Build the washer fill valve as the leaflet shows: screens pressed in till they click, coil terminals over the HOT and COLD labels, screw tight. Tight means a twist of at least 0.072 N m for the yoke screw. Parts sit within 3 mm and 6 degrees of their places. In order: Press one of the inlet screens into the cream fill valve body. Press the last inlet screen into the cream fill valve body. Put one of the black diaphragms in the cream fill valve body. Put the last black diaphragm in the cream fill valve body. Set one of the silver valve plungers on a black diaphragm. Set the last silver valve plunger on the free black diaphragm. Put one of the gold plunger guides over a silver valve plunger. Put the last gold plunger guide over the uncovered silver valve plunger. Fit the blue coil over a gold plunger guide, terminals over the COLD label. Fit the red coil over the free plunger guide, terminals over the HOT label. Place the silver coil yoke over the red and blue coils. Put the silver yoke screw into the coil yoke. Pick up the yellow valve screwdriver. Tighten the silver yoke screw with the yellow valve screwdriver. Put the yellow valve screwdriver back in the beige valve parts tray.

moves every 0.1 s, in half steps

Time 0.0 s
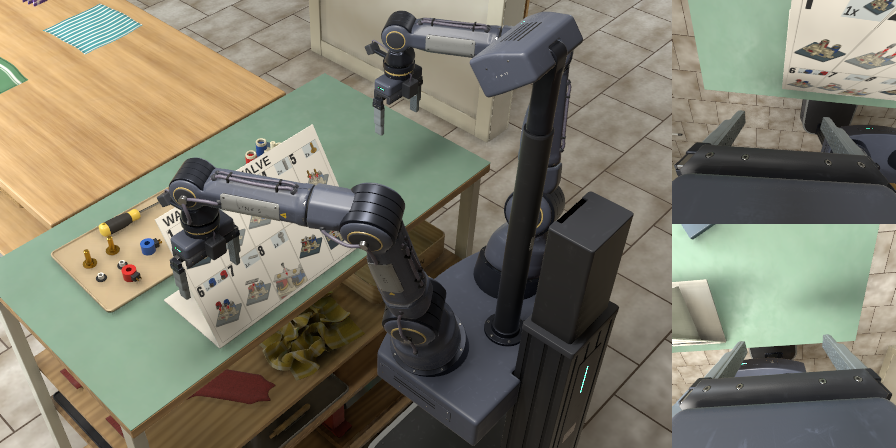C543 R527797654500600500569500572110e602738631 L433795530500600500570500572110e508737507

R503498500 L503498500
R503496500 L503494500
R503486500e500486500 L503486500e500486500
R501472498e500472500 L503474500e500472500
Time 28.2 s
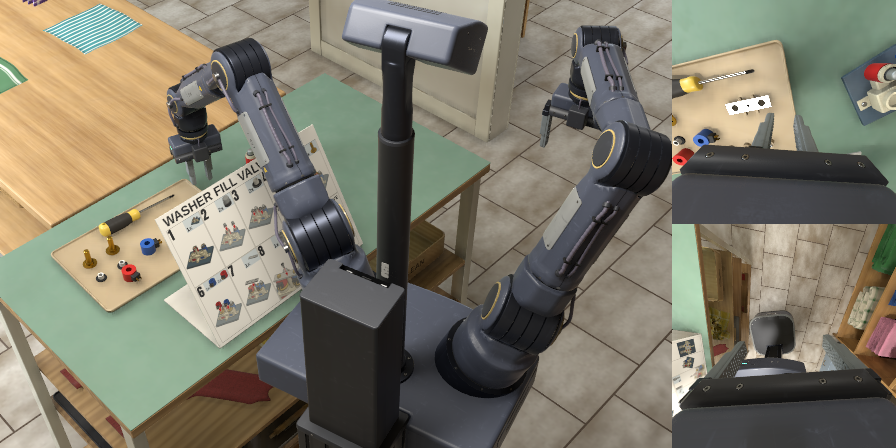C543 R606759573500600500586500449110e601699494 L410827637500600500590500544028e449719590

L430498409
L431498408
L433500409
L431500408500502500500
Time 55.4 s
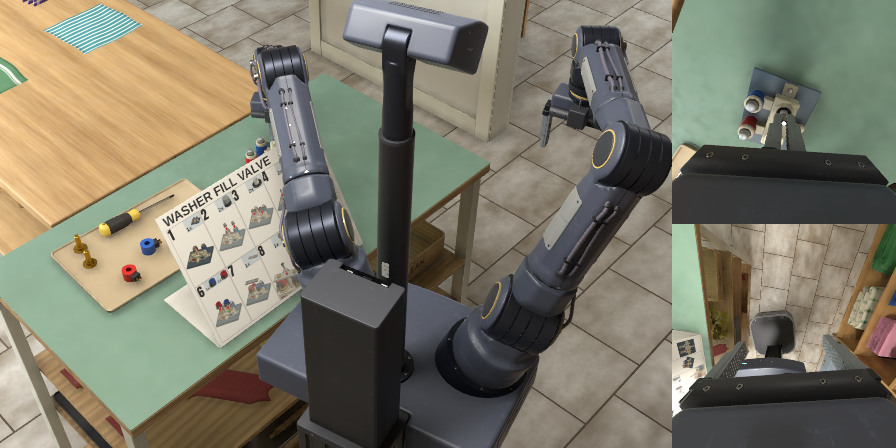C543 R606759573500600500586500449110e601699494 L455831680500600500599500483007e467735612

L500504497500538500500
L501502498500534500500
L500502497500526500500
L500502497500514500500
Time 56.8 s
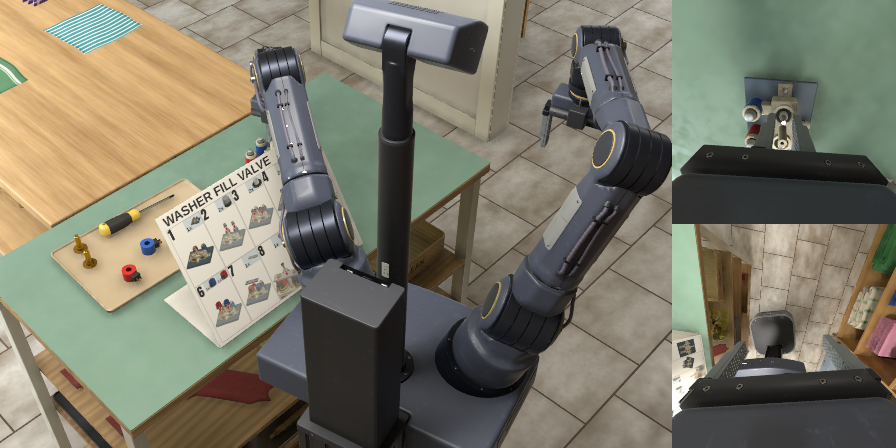C543 R606759573500600500586500449110e601699494 L455832680500600500590500457024e465736612

L494454491
L480450466502494501500
L463460438500486500500
L449478421500482500500
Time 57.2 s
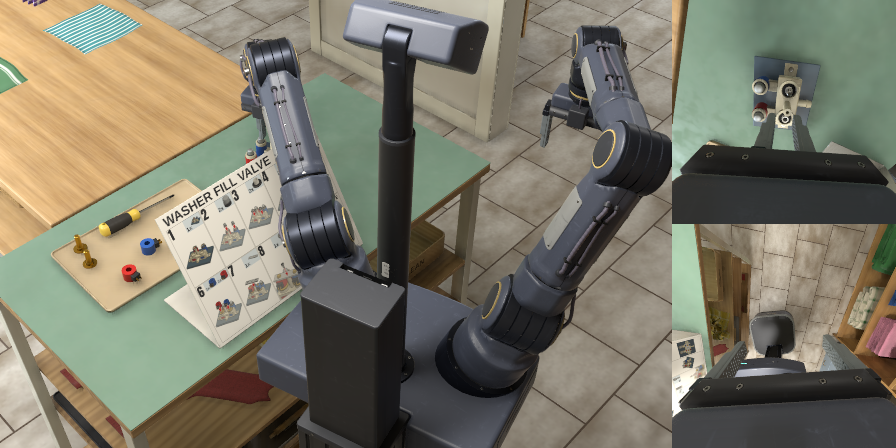C543 R606759573500600500586500449110e601699494 L449822672500600500593500463024e463727605

L444496414500482500500
L443504409500482500500
L445504410500482500500
L443504409500480500500
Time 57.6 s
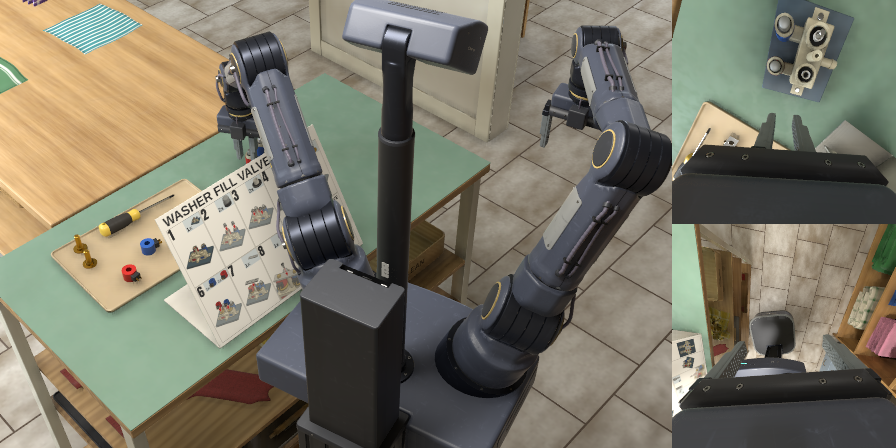C543 R606759573500600500586500449110e601699494 L436824653500600500597500477024e458718595

L441504407498480499500
L441504407498480499500
L442504410500480500500
L442504410500480500500
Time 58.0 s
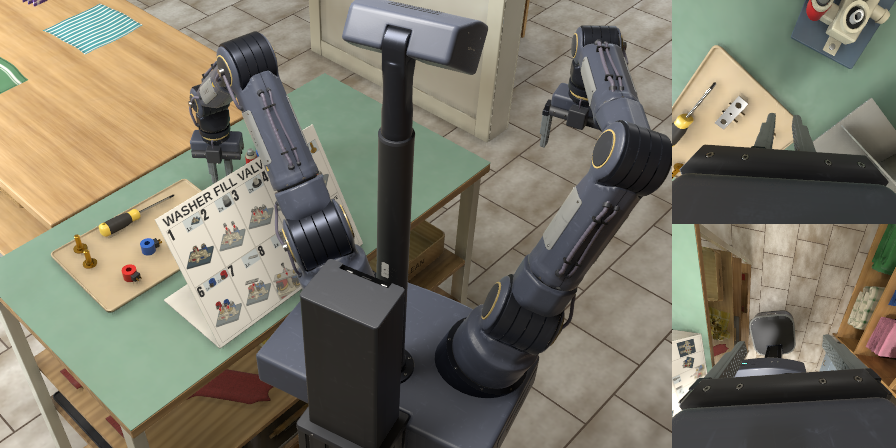C543 R606759573500600500586500449110e601699494 L423825633500600500600500492024e454713585

L442504410500482500500
L445504410500482500500
L443504409499482502500
L441504407499480502500
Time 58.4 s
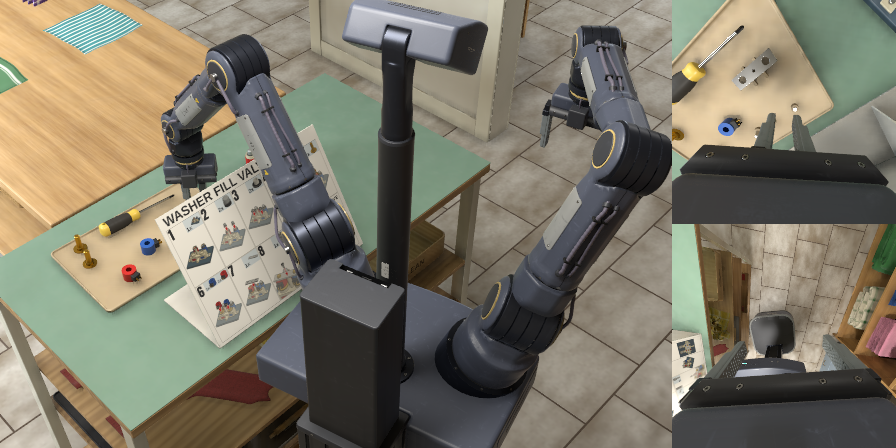C543 R606759573500600500586500449110e601699495 L411826614500600500600500506024e450710578

L445506413500482500500
L449510421500484500500
L456516431500486500500
L474524458500490500500
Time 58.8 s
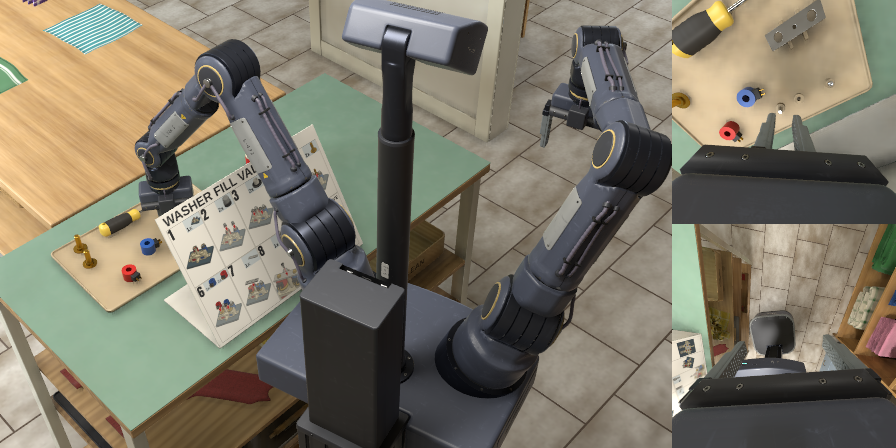C543 R606759573500600500586500449110e601699495 L400830598500600500598500518024e446711575

L490524483
L499514494
L501504496
hold
hold
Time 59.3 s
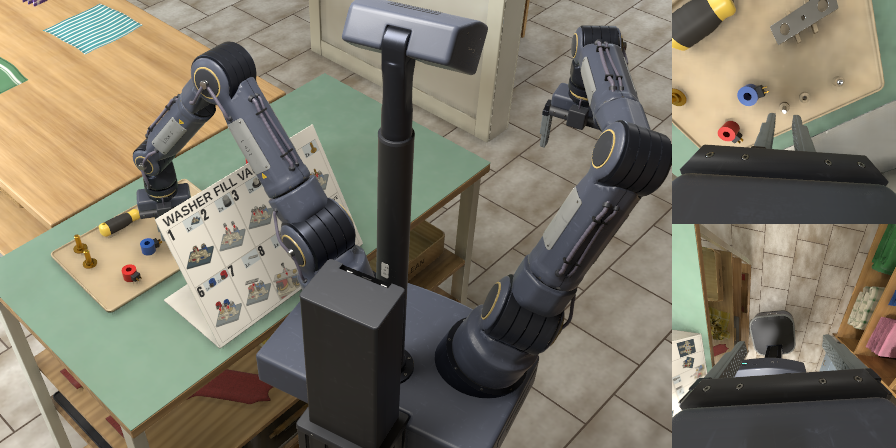C543 R606759573500600500586500449110e601699495 L400832597500600500598500518024e444713576

L501512498
L501524498
L501532498
L501534498
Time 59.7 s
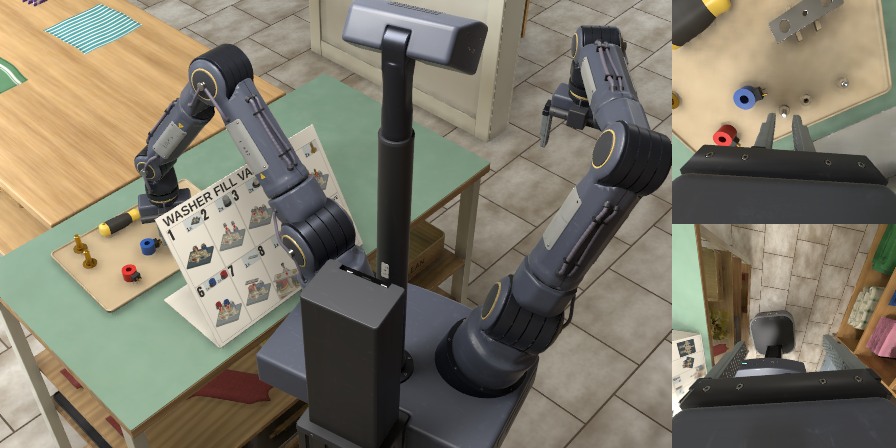C543 R606759573500600500586500449110e601699495 L400837597500600500598500518024e442715578

L501528498
L501518498
hold
hold
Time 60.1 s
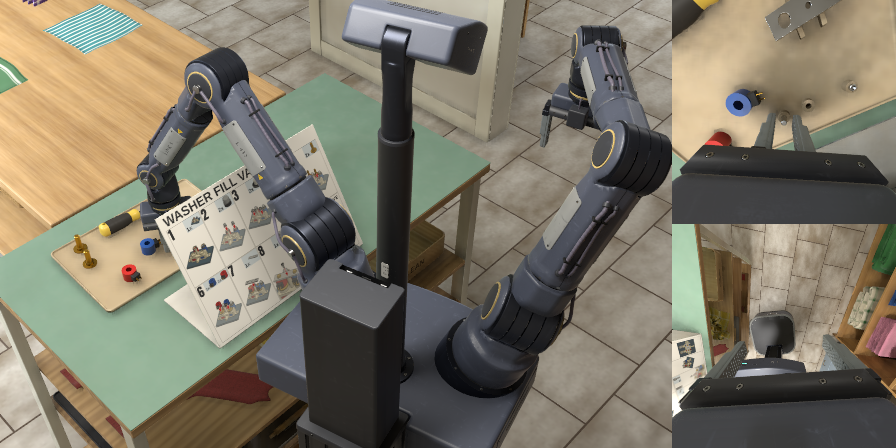C543 R606759573500600500586500449110e601699495 L400842597500600500598500518024e440718580

hold
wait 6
L500500497500500500476
hold
hold
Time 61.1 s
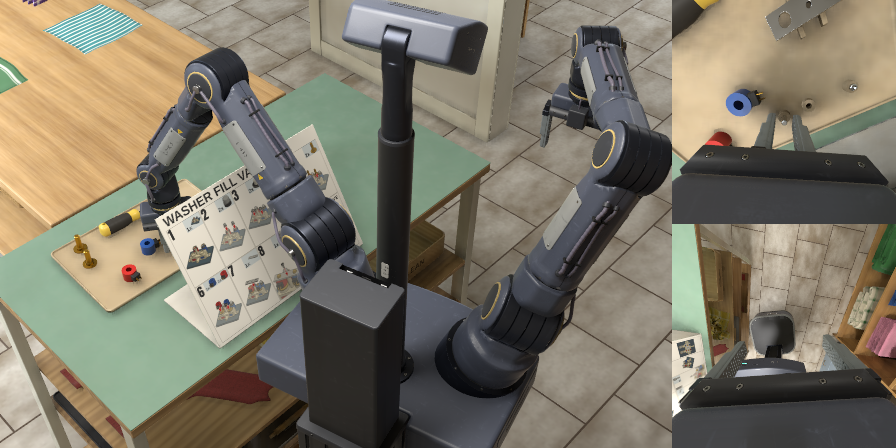C543 R606759573500600500586500449110e601699495 L400842597500600500598500518024e440718580

hold
hold
hold
L501484498
